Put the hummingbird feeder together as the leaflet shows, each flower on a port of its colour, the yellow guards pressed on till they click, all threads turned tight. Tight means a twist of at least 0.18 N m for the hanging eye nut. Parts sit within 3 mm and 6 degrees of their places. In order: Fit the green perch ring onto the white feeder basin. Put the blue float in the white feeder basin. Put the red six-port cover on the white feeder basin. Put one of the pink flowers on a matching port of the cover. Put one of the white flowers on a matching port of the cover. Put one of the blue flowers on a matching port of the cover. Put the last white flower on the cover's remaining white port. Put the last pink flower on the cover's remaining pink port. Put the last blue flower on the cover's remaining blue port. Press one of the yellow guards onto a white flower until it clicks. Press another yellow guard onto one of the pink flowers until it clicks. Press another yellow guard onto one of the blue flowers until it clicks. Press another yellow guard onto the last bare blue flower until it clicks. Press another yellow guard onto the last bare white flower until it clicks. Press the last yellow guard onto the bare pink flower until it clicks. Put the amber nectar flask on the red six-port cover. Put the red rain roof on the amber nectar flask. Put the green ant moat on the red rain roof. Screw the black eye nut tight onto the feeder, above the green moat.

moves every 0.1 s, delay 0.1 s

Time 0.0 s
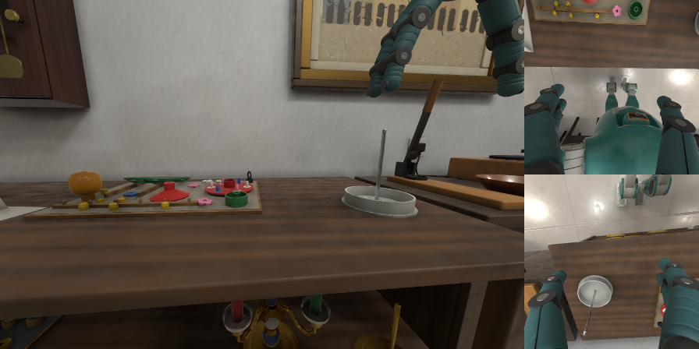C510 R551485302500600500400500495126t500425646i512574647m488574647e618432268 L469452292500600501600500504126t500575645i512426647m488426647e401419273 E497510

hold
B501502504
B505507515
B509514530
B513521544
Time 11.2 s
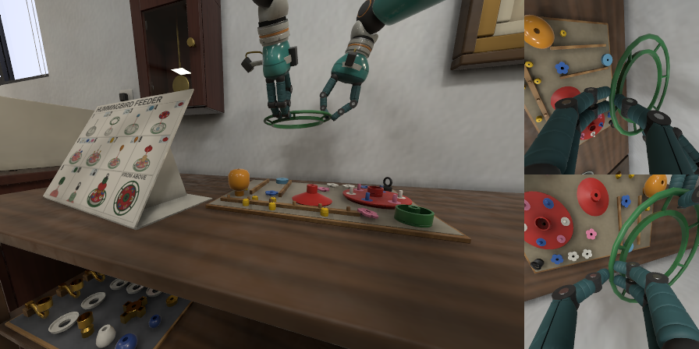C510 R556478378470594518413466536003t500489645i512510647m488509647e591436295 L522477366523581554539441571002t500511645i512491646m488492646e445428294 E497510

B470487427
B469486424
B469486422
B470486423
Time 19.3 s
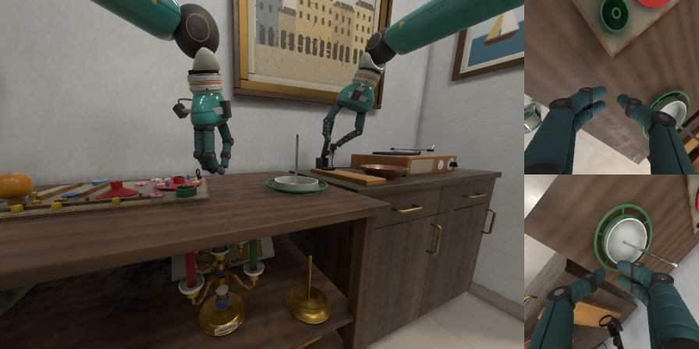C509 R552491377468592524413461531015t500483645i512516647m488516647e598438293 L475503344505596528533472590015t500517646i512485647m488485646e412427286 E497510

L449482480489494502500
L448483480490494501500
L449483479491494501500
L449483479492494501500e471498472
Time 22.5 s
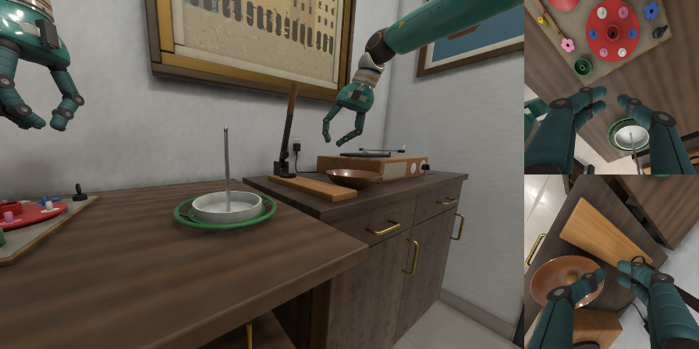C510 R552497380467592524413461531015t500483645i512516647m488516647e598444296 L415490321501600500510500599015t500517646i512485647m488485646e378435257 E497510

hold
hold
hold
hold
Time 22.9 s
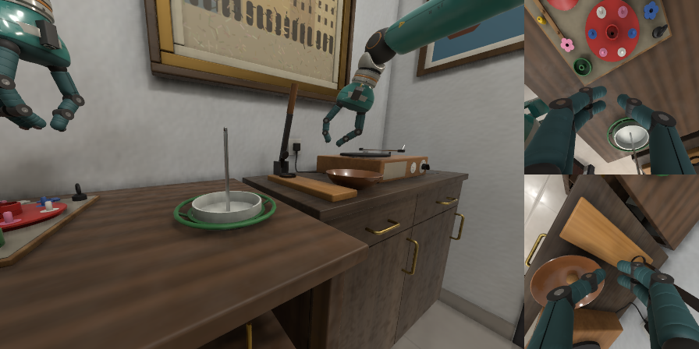C510 R553497380467592524413461531015t500483645i512516647m488516647e598444296 L415490322501600500510500599015t500517646i512485647m488485646e378435257 E497510

hold
E509500
E532500
E565500
E594500
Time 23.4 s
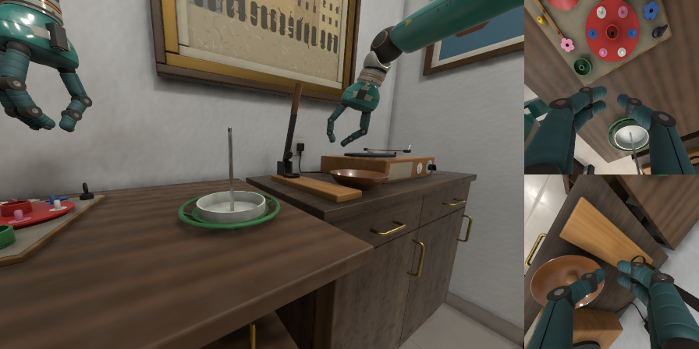C510 R555497380468592524414461533015t500483645i512516647m488516647e600444294 L417490323501600500512500599015t500517646i512485647m488485646e378435259 E499510

E607500
E600500
E573500
hold
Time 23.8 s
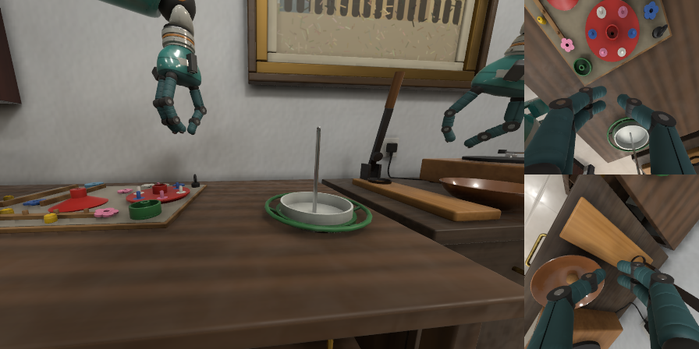C510 R609495346479592535432461563015t500483645i512516647m488516647e618443250 L460488346501600499548500587015t500517646i512485647m488485646e400434301 E523510

hold
hold
hold
hold
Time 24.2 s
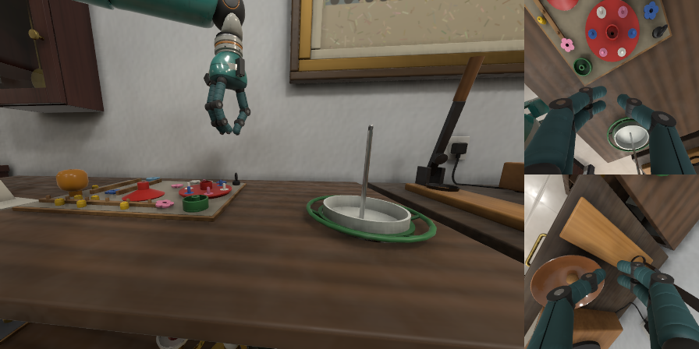C510 R630496325487592538446461575015t500483645i512516647m488516647e620443229 L483489354500600499565500576015t500517646i512485647m488485646e416434321 E531510

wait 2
L495502503500495500500t500508500i500491500m500492500
L489504507500489500500t500517500i500483500m500483500
L483507511499483499500t500520500i500480500m500480500
L478509514499478498500
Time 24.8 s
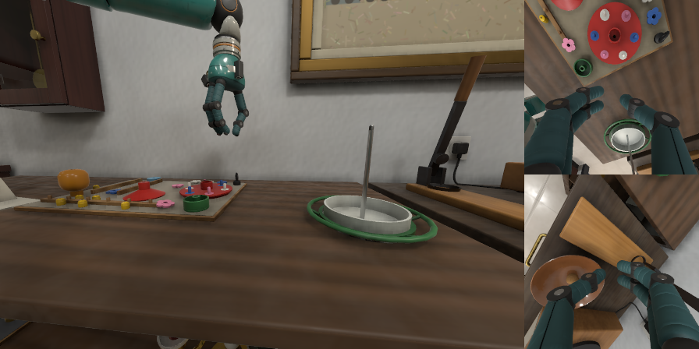C509 R630496324487592538446461575015t500483645i512516647m488516647e620443229 L481489355501600499559500581028t500524646i512478647m488478646e415435321 E531510

L472511517498474498500
L469511520498471498500t500502500
L469512520499469497500
L469512520499469496500
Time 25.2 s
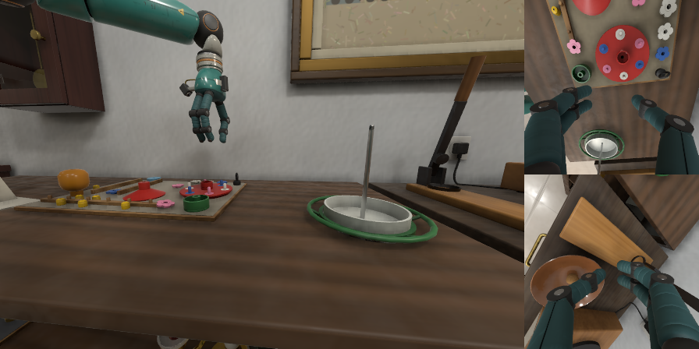C509 R630496324487592538446461575015t500483645i512516647m488516647e620443229 L470494363505600497525502597056t500537646i512464647m488464646e408439319 E531510

L468512520499469496500
L469512519500469495500
L470512519501470495500
L469512519502470495500
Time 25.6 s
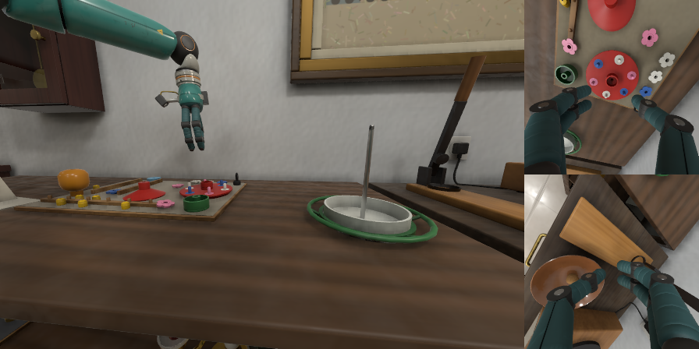C510 R630496324487592538446461575015t500483645i512516647m488516647e620443229 L457499371512599500478503598056t500537646i512464647m488464646e400443315 E531510

L469512519502469495500
L469512519503469495500
L469513519503469495500
L470512519504470495500
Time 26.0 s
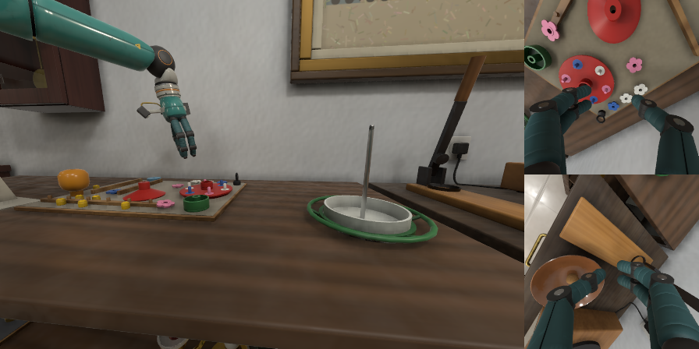C510 R630496324487592538446461575015t500483645i512516647m488516647e620443229 L443504380518598510437504578056t500537646i512464647m488464646e393447310 E531510

L470512519504470496500
L470512518504469497500
L470512518505469498500
L470512519505469498500
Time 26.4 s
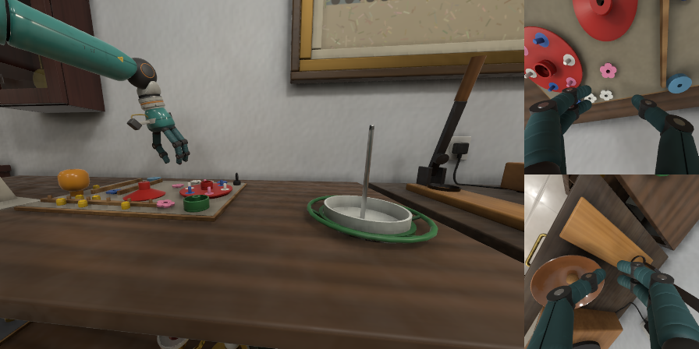C509 R630496324487592538446461575015t500483645i512516647m488516647e620443229 L430510388517596523409506542056t500537646i512464647m488464646e390449307 E531510

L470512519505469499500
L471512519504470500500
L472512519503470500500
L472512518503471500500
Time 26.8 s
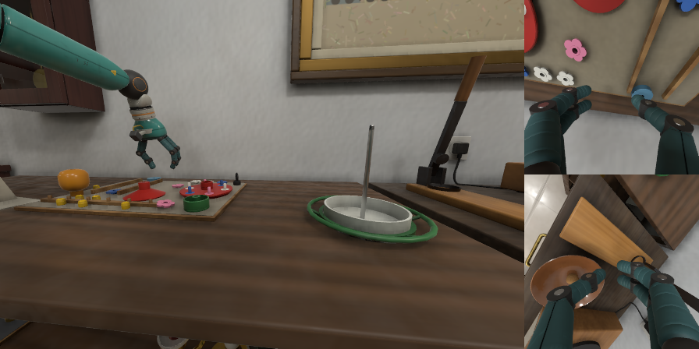C509 R630496324487592538446461575015t500483645i512516647m488516647e620443229 L417515397505594535400507497056t500537646i512464647m488464646e389449306 E531510

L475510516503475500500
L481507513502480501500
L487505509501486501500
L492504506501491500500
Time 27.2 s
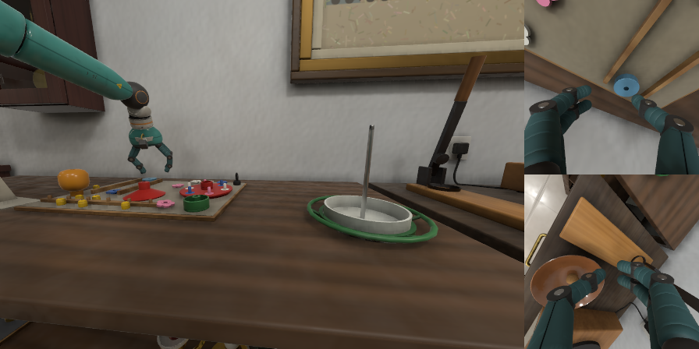C510 R630496324487592538446461575015t500483645i512516647m488516647e620443229 L406519404492592537408508461056t500537646i512464647m488464646e393450311 E531510

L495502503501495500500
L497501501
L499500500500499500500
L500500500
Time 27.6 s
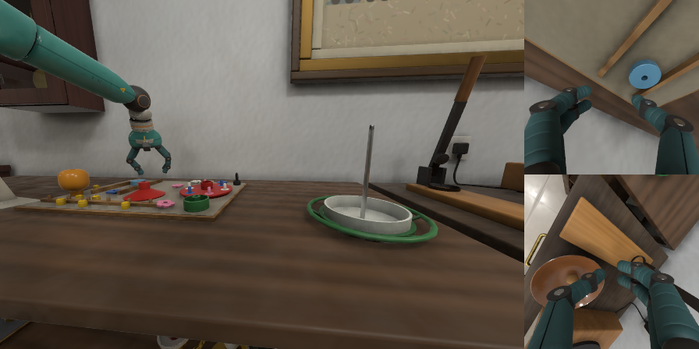C510 R630496324487592538446461575015t500483645i512516647m488516647e620443229 L403520406488592538412508453056t500537646i512464647m488464646e394450312 E531510

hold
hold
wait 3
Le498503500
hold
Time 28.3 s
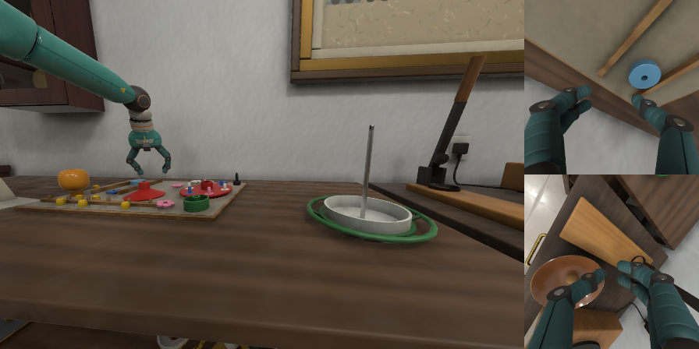C510 R630496324487592538446461575015t500483645i512516647m488516647e620443229 L403520406488592537412508452056t500537646i512464647m488464646e395450312 E531510

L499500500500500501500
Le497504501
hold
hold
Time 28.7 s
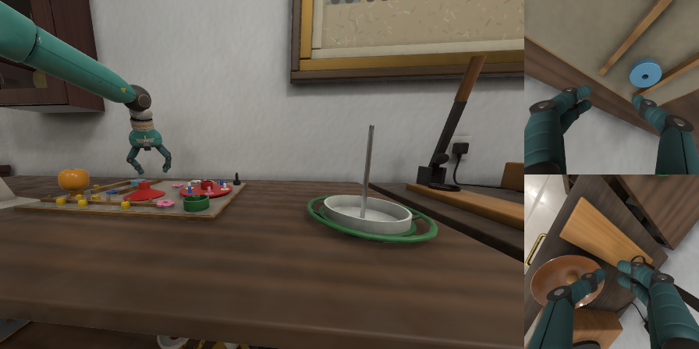C510 R630495324487592538446461575015t500483645i512516647m488516647e620443229 L403520406488592537412508452056t500537646i512464647m488464646e394451312 E531510

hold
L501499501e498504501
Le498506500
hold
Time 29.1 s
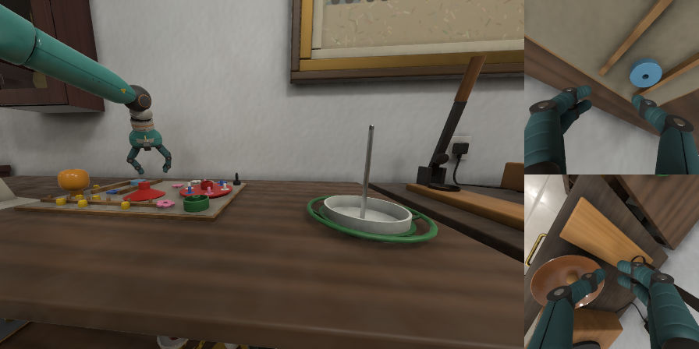C510 R630496324487592538446461575015t500483645i512516647m488516647e620443229 L403520406488592537412508452056t500537646i512464647m488464646e394452312 E531510

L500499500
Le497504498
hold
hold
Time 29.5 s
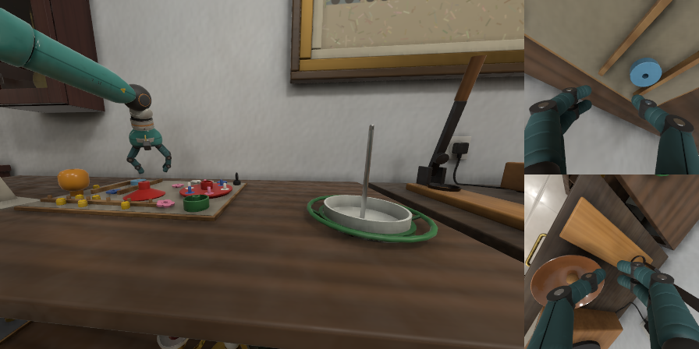C510 R630495324487592538446461575015t500483645i512516647m488516647e620443229 L403520406488592537412508452056t500537646i512464647m488464646e393453312 E531510

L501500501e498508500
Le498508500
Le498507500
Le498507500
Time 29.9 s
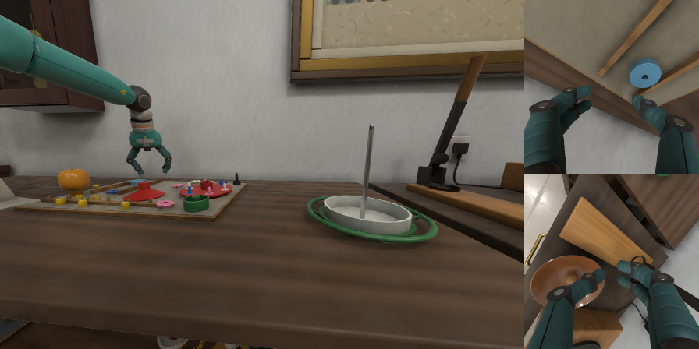C510 R630496324487592538446461575015t500483645i512516647m488516647e620443229 L403520406488592537413508452056t500537646i512464647m488464646e392456312 E531510

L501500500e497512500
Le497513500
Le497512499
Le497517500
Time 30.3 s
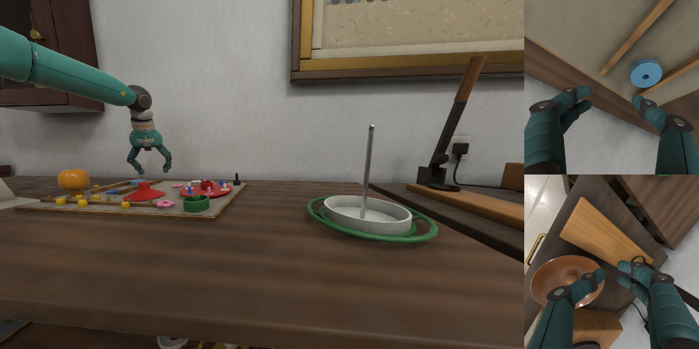C510 R629495322487592538446461575015t500483645i512516647m488516647e618442227 L402520404488592537413508452056t500537646i512464647m488464646e390460311 E531510

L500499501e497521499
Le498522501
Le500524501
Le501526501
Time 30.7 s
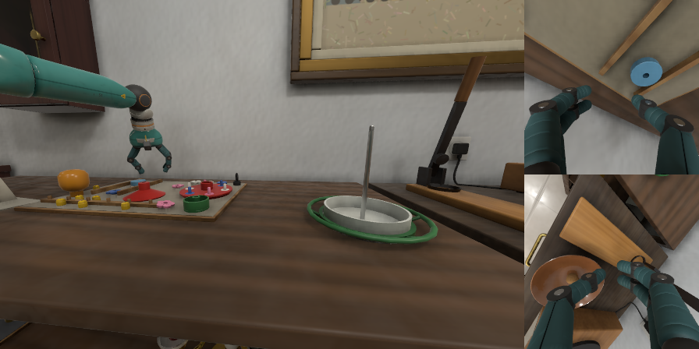C510 R629495322487592538446461575015t500483645i512516647m488516647e618442227 L402520404488592537413508452056t500537646i512464647m488464646e389468311 E531510

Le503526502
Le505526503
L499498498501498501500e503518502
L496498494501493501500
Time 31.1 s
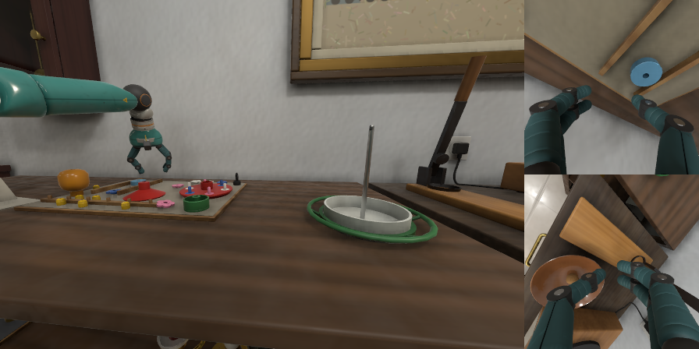C510 R630496324487592538446461575015t500483645i512516647m488516647e620443229 L403520406488592537413508452056t500537646i512464647m488464646e391480313 E531510

L493497489500487500500
L491497485500481500500
L491499485500480500500
L491502486500481500500
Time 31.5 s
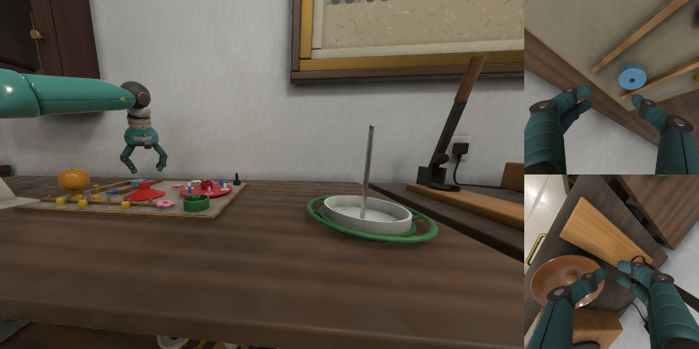C509 R630495324487592538446461575015t500483645i512516647m488516647e620443229 L400519400480592534425508434056t500537646i512464647m488464646e390481311 E531510

L493502489500485500500
L495503492500490500500
L497502495499494500500
L498502497499497500500
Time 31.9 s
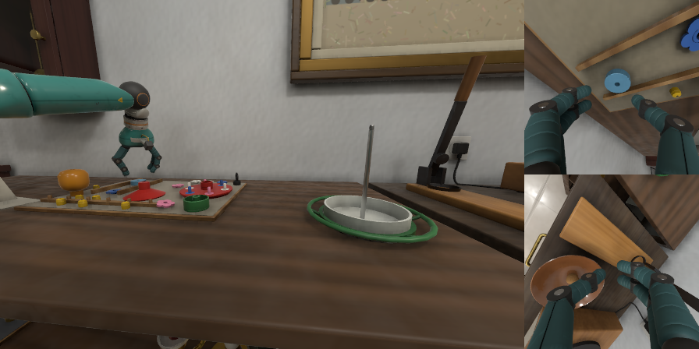C510 R630496324487592538446461575015t500483645i512516647m488516647e620443229 L397520396474592529440508421056t500537646i512464647m488464646e388481310 E531510

L499501499500498500500
hold
hold
L500503499500495500500
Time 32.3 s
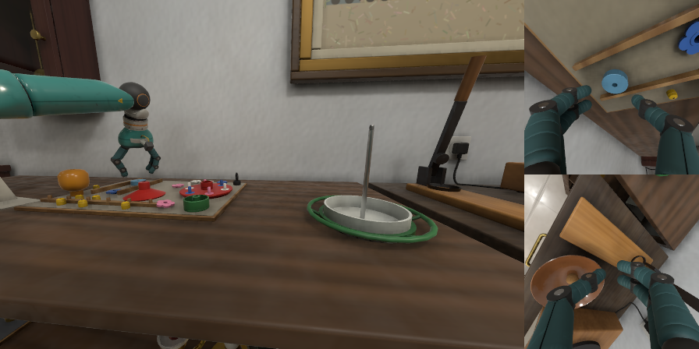C510 R630496324487592538446461575015t500483645i512516647m488516647e620443229 L397521396473592528442508419056t500537646i512464647m488464646e388481310 E531510

L500507499500490500500e506508505
L499511500500488500500e511522507
L499512500500488500500e515531507
L500512499500492500500e512527504
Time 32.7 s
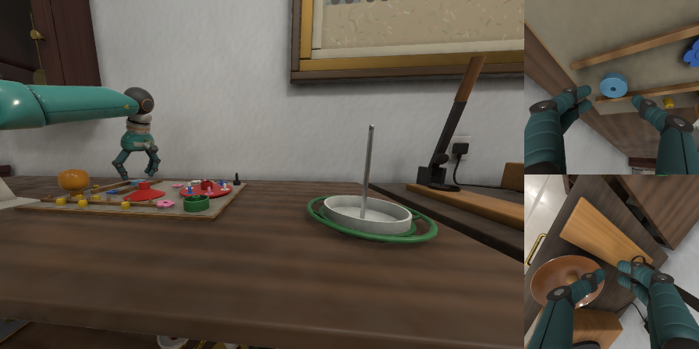C509 R630496324487592538446461575015t500483645i512516647m488516647e620443229 L396524395469592524454508412056t500537646i512464647m488464646e391486311 E531510

L500510499e506514501
L500507499e502506500
L500504500
hold
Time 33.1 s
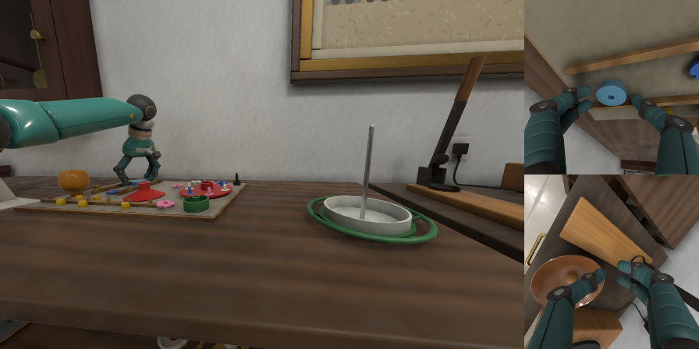C510 R629495322487592538446461575015t500483645i512516647m488516647e618442227 L395527393468592523458508410056t500537646i512464647m488464646e392493311 E531510

hold
hold
L500502500
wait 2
L500500501t500492500i500508500m500508500
Lt500488500i500512500m500512500
L500499500t500488500i500512500m500512500
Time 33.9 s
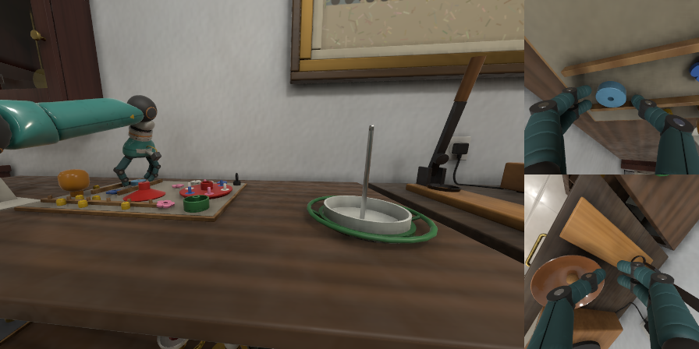C510 R629495322487592538446461575015t500483645i512516647m488516647e618442227 L395527393468592522458507410054t500536646i512465647m488465646e392493311 E531510

L500499500t500497500i500502500m500502500
Lt500493498i500505499m500504499
Lt500489496i500509497m500507498
Lt500487496i500511497m500509498
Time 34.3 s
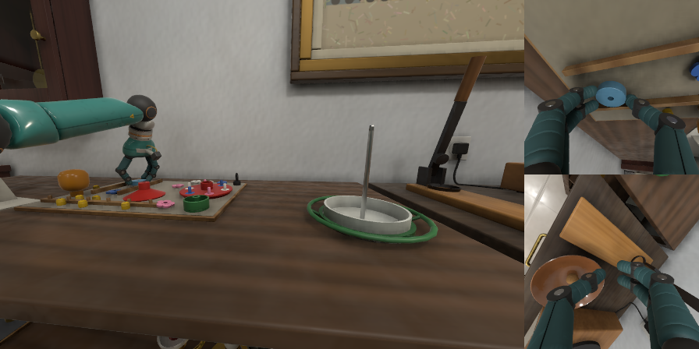C510 R629495322487592538446461575015t500483645i512516647m488516647e618442227 L395527393468592523458508410037t500527646i512473647m488474646e392493311 E531510

L500499500t500488497i500513497m500508499
L500493500t500489497i500515496m500505499
L502486499500501500500
L511481495500505500500
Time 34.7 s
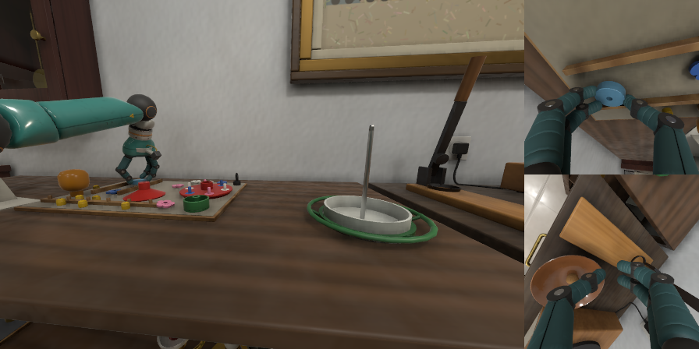C510 R629495322487592538446461575015t500483645i512516647m488516647e618442227 L395526393468592523458508410031t500524645i512473647m488479646e392492311 E531510

L522479491500509500500
L534476486500515500500
L543475481499519500500
L548475479499521500500
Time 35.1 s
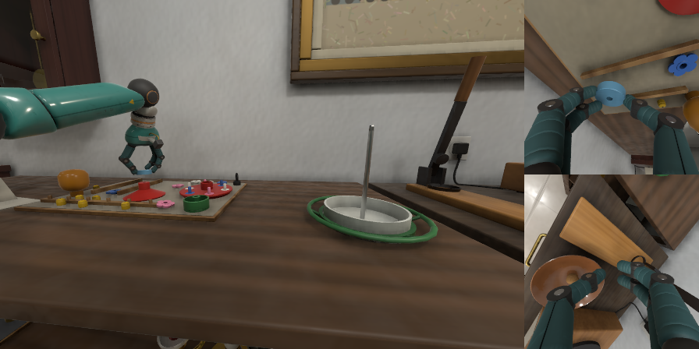C510 R629495322487592538446461575015t500483645i512516647m488516647e618442227 L404517390472592527446508416031t500524645i512473647m488479646e391490311 E531510

L550474479500522500500
L551474479500523500500e498479503
L551475478499524500500e492460500
L551476477498524500500e494452500
